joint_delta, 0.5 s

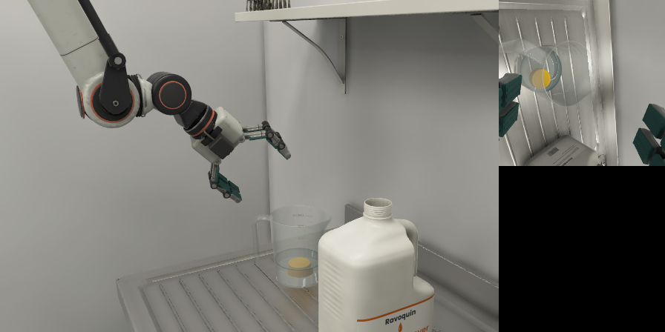R joints -1 29 157 0 45 -69, 664 14 251, 70 1 -71, 67 -34 66, 120. Torso joints 307. Camera 274 -852 544, 37 89 -28, 92 -40 -4

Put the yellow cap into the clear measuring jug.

done
